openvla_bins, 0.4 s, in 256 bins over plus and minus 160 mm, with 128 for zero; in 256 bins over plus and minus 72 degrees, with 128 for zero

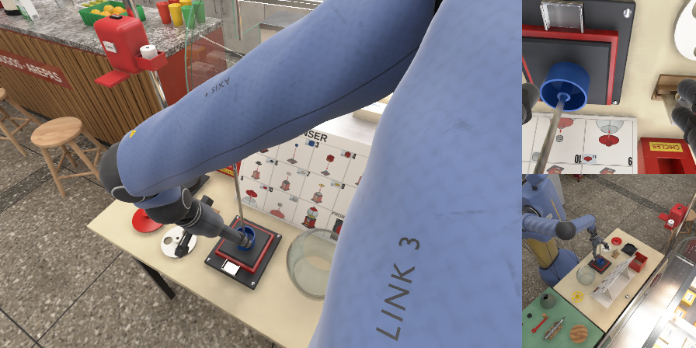R -109 147 688, 19 38 91, -88 -33 33, 136, tips 0 -81 177, 15 77 178, -15 78 178. Base. Camera 709, -2 -68 -74

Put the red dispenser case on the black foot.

99 83 156 126 128 129 226 128 130 128 128 128 128 128 128 128 128 128 128
